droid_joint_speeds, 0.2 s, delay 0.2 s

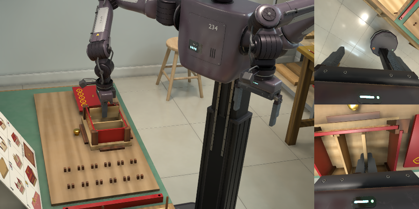R joints 90 85 -125 123 -60 -18 -27, 295 -348 88, 0 0 -100, -51 -86 0, 5. L joints 6 136 5 122 -71 44 129, 361 363 425, 0 0 -100, 0 -100 0, 110. Torso joints 841. Base. Camera 1466 938 1103, -67 -57 -48, -67 74 6

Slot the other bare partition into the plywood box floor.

[-0.14, -0.12, -0.05, -0.12, 0.21, -0.03, -0.04, 1.00, 0.01, 0.00, 0.00, 0.00, 0.00, 0.00, 0.00, 0.00, 0.000, 0.000, 0.000, 0.00]
